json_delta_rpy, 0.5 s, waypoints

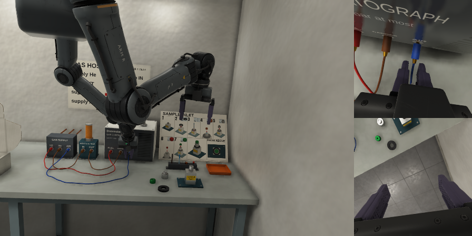R 461 -26 1170, 2 9 -100, 81 -59 -4, 94. L 346 447 855, 16 37 -91, 91 -41 0, 19. Base. Camera -17 -841 1373, 43 88 -21, 90 -43 8

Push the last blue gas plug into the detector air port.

{"left": {"position": {"x": 3.3, "y": 6.1, "z": 1.5}, "rotation": {"roll": 0.1, "pitch": -0.2, "yaw": 0.0}, "grip": 0.11}, "base": {"forward": 0.1, "left": 0.1, "turn_left": 0.0}}
